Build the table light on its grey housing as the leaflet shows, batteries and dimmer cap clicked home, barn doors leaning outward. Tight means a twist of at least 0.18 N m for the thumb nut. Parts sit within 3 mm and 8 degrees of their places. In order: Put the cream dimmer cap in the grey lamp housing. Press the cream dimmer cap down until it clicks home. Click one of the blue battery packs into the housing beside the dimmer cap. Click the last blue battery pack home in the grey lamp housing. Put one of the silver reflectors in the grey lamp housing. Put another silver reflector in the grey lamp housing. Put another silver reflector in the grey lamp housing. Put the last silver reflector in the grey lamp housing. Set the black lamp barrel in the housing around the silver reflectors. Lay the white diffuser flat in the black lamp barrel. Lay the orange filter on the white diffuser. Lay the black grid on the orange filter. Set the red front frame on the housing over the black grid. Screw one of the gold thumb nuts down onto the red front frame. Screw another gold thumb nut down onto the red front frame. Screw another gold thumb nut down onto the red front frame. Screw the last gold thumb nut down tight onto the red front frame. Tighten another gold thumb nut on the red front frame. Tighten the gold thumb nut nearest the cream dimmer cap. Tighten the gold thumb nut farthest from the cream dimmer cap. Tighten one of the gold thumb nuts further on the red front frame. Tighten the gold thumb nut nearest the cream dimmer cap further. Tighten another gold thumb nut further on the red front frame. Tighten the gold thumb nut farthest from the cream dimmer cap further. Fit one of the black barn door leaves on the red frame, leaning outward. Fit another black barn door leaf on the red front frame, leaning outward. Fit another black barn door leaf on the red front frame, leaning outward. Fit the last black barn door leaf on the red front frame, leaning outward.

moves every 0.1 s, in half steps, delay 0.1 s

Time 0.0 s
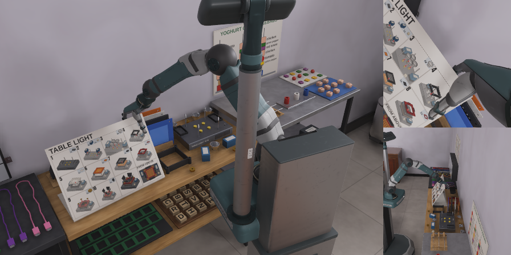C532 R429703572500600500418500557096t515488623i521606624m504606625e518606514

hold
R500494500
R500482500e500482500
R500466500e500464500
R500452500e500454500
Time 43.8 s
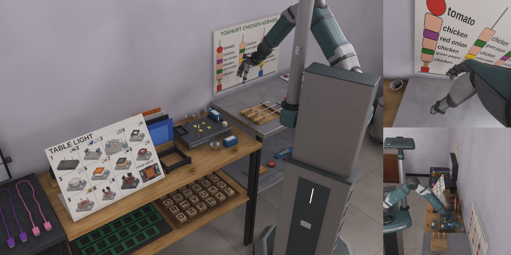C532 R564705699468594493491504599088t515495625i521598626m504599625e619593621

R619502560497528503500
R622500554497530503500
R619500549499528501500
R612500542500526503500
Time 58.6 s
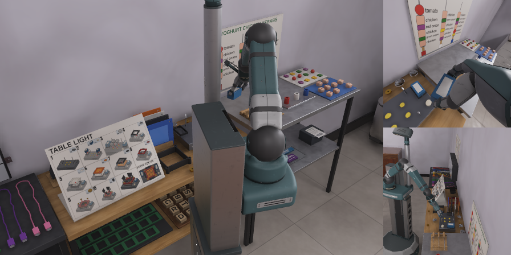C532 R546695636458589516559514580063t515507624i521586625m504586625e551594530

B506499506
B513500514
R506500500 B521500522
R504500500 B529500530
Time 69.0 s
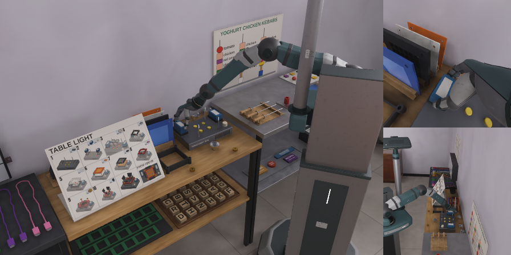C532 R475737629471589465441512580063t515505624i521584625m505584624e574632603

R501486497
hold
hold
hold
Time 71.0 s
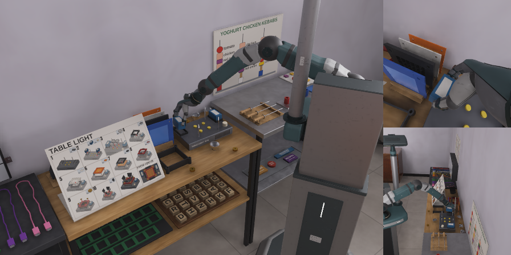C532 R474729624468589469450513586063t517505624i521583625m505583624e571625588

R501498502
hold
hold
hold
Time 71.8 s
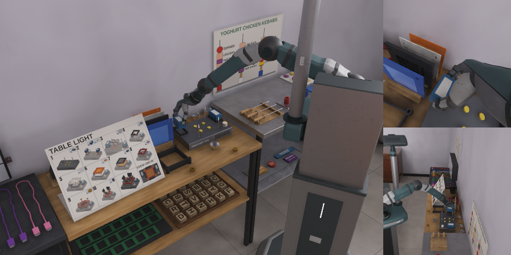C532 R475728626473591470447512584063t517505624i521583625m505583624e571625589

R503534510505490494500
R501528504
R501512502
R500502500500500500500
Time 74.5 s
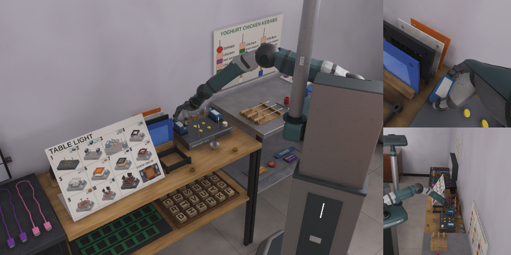C532 R475738629477593473441509580063t516505624i521583625m505583624e570633591

hold
R500486500
R500476500
R503478500
R503490500
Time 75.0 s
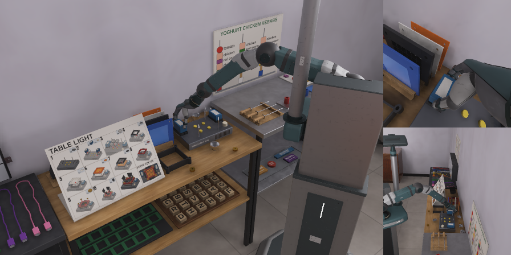C532 R475735629477593473441509580063t516505624i521583625m505583624e570632590

R500496500
hold
hold
hold
R503502500498500497500
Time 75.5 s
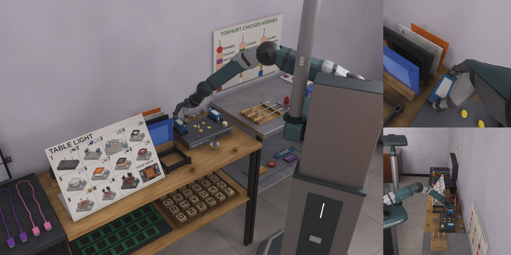C532 R475734629477593473441509580063t516505624i521583625m505583624e570631590

R504506502498500494500
R503506500
hold
hold
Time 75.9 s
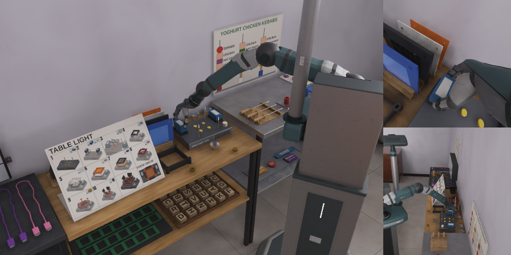C532 R475736629479594472441511580063t516505624i521583625m505583624e570632591

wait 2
R503500500
R503500500501500502500
R502504499
R500506500
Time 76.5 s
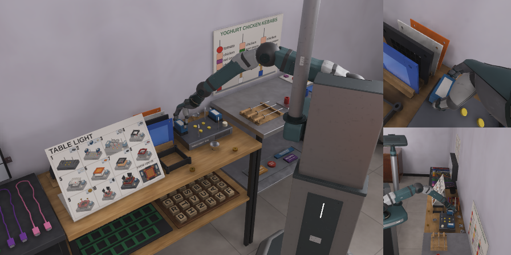C532 R476736629479594472441510580063t516505624i521583625m505583624e570632591

R500508500
R500508500
R502508499
hold
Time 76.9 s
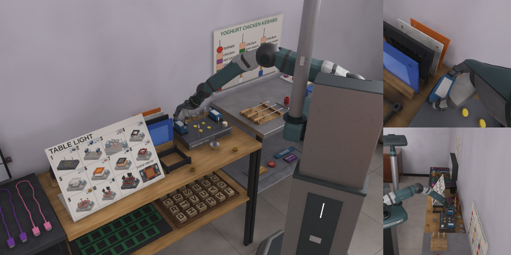C532 R475737629478594472441510580063t516505624i521583625m505583623e570633591

R503506500
hold
hold
hold
R503492500
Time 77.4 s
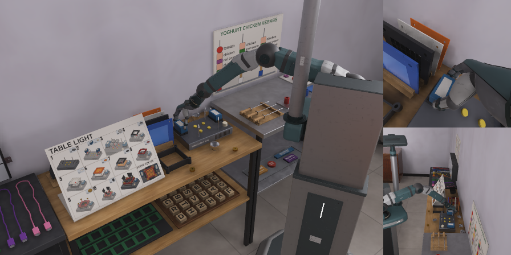C532 R475737629479594472441510580063t517505624i521583625m505583623e570633591

R503478500
R500476500
R500484497
R500494497
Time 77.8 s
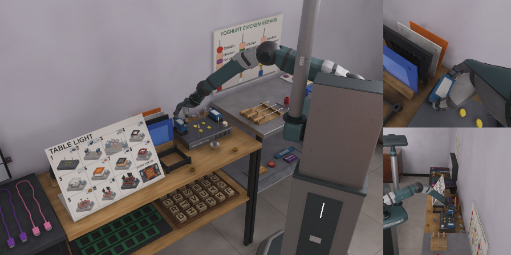C532 R476734629479594472441510580063t516505624i521583625m505583623e570631591

R499498498
hold
hold
hold
R499506498
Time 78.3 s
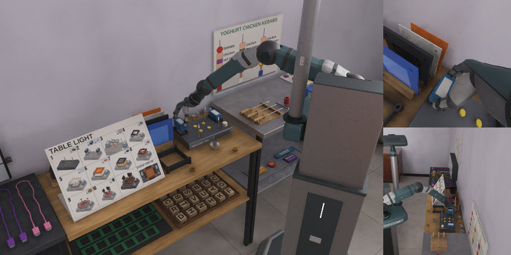C532 R475733629479594472441510580063t516505624i521583625m505583623e570630590

R498514497
R498512497
R497504500
R499498498501500502500
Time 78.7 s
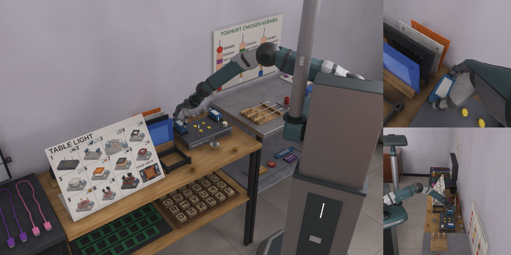C532 R475736628479594472441511580063t516505624i521583625m505583623e570632590

hold
hold
hold
R501498502t503559482m500479494
R501498502502498499500
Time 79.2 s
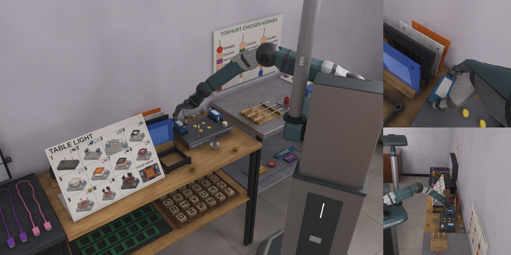C532 R475736628478594472441510580063t516505624i521583625m505583623e570632590

R501502502
R502506499500500500500
R502508499
R502508499
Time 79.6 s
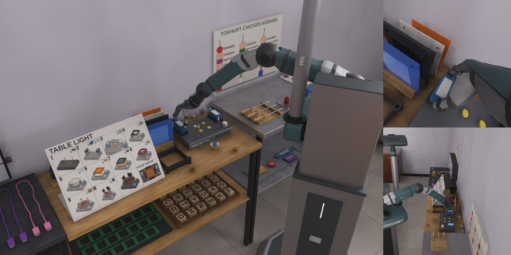C532 R475736628479594473440510580063t515505624i521583625m505583623e570633591

hold
R502508499
hold
hold
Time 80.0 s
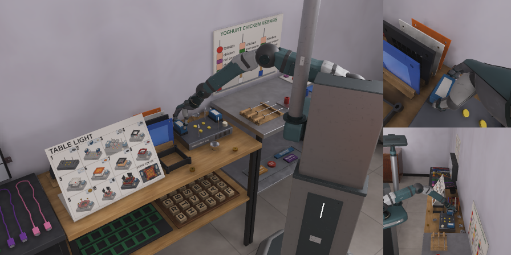C532 R475737628479594472441510580063t515505624i521583625m505583623e570633591

R503506500
hold
hold
hold
R502490499
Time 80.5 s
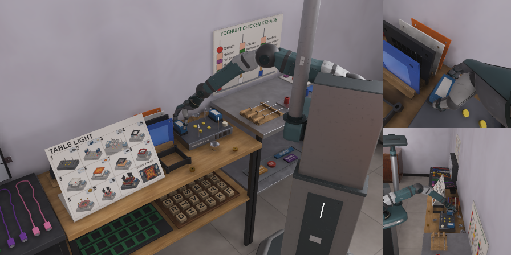C532 R475737629479594472441510580063t516505624i521583625m505583623e570634591

R502478499
R500476500
R500484500
hold
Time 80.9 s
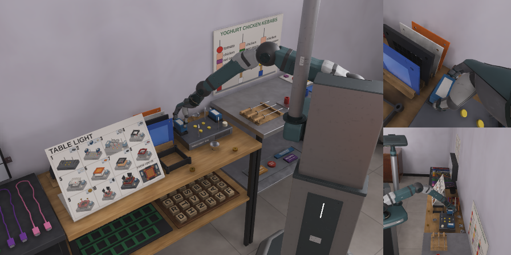C532 R475734628479594472441510580063t515505624i521583625m505583623e570631590

Rt506559482
R502498499
hold
hold
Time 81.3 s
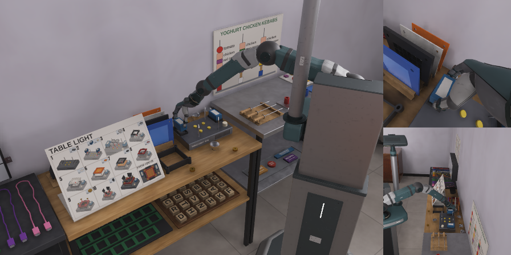C532 R475733628479594473440510580063t515505624i521583625m505583623e570631590

hold
R502508499498502501500
R502516499497504500500
R503516500497504500500
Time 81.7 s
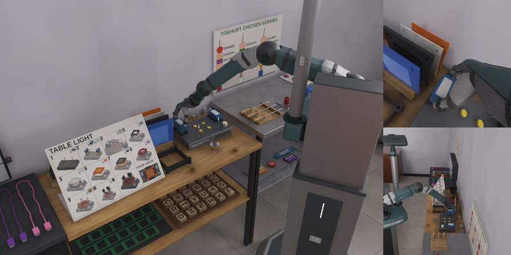C532 R475735628478593472441511580063t515505624i521583625m505583623e570632590

R501510502
R500508500
R500508500
hold
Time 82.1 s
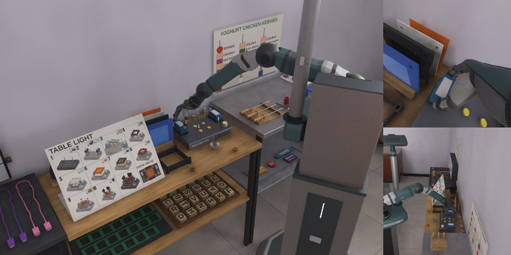C532 R475737628478593472442511581063t515505624i521583625m505583623e570633591

R503504500500500500500
R503500500
hold
hold
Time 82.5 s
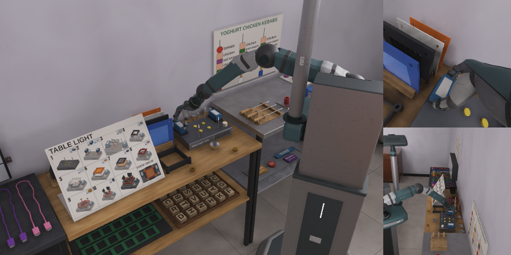C532 R475738628478593472442511581063t515505624i521583625m506583623e570634591

R503506500
R503516500499500498500
R500528500
R502538499498500497500
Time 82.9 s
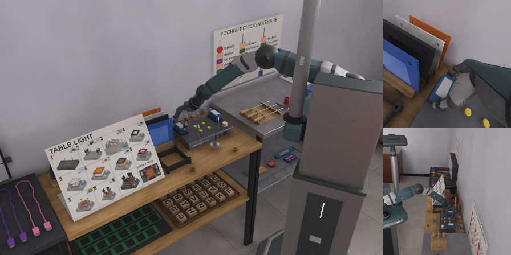C532 R475739629478593472442511581063t516505624i521583625m506583623e569635591

R502546499496500495500t504559482i499464491m499482498
R503550498
R503552498
hold
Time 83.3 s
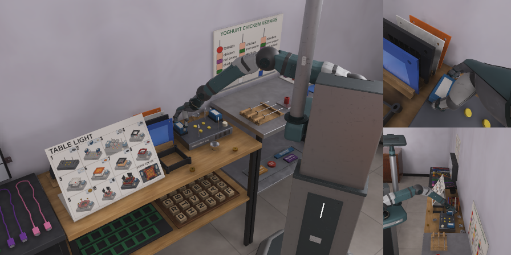C532 R475740629477593473442509581063t517503624i522582625m506582621e569637591

R503552498494502492500
hold
hold
R503544498495502494500
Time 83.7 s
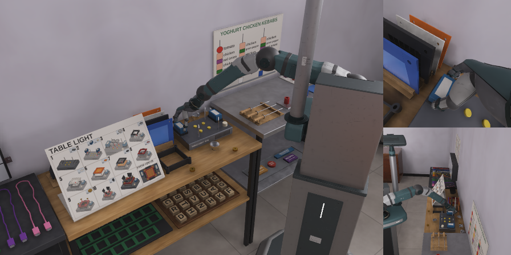C532 R475740629477593473441509581063t517503624i522582625m507581621e569637591

R503536498
R503522498495502496500
R503510498496502498500
R503502498
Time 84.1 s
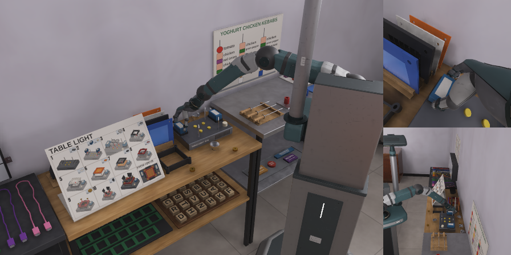C532 R475739629477593473442509581063t517504624i522582625m507582622e569636591

R503496498
R502496499497502500500
R502496499
hold
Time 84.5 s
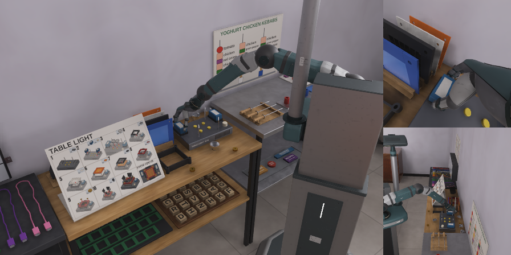C532 R475739629477593473442509581063t516505624i521583626m506583623e569634591

hold
hold
R501498502500500500500
hold
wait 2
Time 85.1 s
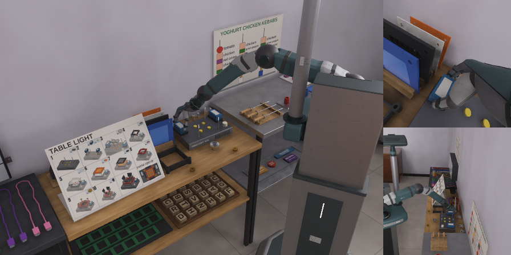C532 R475739629476593473441509581063t517504624i521583626m506583623e569634591

Rt502538494i499477496m499488499
Rt500507500i500496500m500498500
Rt500498500i500502500m500502500
Rt500497500i500504500m500504500
R502500499t499493499i500508500m500508501
Rt498490499i500514500m499514501
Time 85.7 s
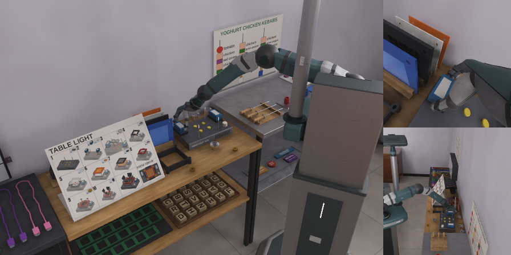C532 R475739629476593473442509581071t517500624i521586626m506586623e570634591

Rt498494500i500509500m499509502
R498498497t499500500
R498494497t500504500m499500500
R500482497499500498500t500504501
